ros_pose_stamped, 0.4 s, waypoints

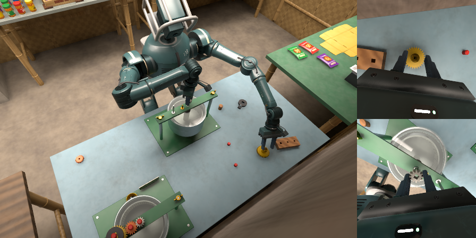R 347 -62 276, 0 0 -100, 70 -72 0, 32. L 721 245 70, 46 -20 -87, -40 -92 0, 44. Base. Camera 839 -469 1061, -45 32 -84, 53 85 5
right_pose: {position: {x: 0.3472, y: -0.0619, z: 0.2765}, orientation: {x: -0.927, y: -0.376, z: 0.002, w: 0.001}}
right_gripper: {position: 0.0324}
left_pose: {position: {x: 0.7209, y: 0.2454, z: 0.0697}, orientation: {x: 0.946, y: -0.195, z: 0.254, w: 0.053}}
left_gripper: {position: 0.0441}
base: {forward: 0.0000, left: 0.0000, turn_left: 0.000}

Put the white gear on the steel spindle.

right_pose: {position: {x: 0.3463, y: -0.0620, z: 0.2675}, orientation: {x: -0.927, y: -0.376, z: 0.006, w: -0.003}}
right_gripper: {position: 0.0000}
